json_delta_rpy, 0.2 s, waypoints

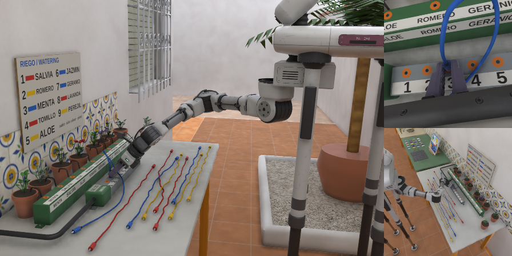R 837 181 57, 68 17 -72, 25 -97 1, 12. Base. Camera 89 1435 592, 31 -92 -23, -95 -32 2

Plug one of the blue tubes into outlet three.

{"arm": {"position": {"x": -0.3, "y": 0.0, "z": 1.8}, "rotation": {"roll": 0.1, "pitch": -0.2, "yaw": 0.1}, "grip": 0.20}, "base": {"forward": 0.0, "left": 0.1, "turn_left": 0.0}}
